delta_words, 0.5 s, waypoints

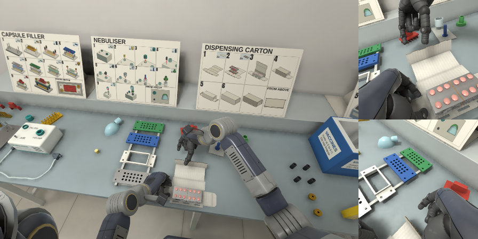R 13 619 346, -34 86 -38, -33 27 91, 46, tips 15 5 124, 15 89 126, 6 43 75, -10 40 66, -21 39 60. L -43 696 231, 41 91 -5, -16 1 -99, 12, tips 15 -30 124, 14 -70 126, 6 -44 74, -10 -40 66, -21 -39 60. Base. Camera 1512, 0 76 65, 100 0 0

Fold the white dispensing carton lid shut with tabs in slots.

R right 22 down 6 away 17 tipaway 9 ccw 42 tipleft 4 open 2t500499500i500501500m500501499r500499500l500500500 L down 11 near 3 tipnear 1 open 12t491513501i500504499m500500500r500500499l500500500 B500500500
